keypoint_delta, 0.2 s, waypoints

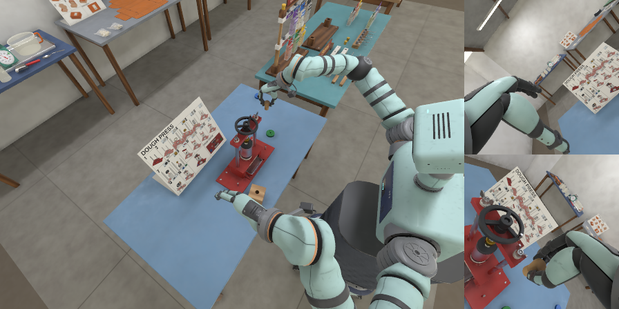R 114 646 680, 1 100 -1, -94 1 34, 16, tips 13 23 104, 18 52 106, 4 52 105. L -14 519 186, -33 91 24, 74 41 -53, 81, tips 13 10 103, 18 -89 104, 3 -89 105. Base. Camera 1019, -4 83 55, 100 5 0

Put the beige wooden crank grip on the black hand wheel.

R460484482485500506512499496t502516495i499488496m500496498 L499500499498499503504502499t500500500i500500501m500500500 B500500500
